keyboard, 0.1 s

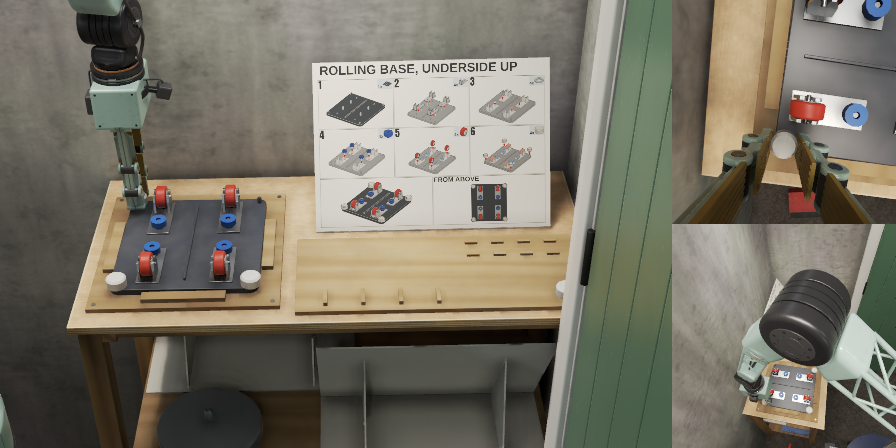R -389 1094 1652, 0 100 0, 0 0 -100, 32. Base. Camera 1145, -1 58 81, 100 2 0

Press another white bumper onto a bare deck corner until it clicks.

> f2 x9
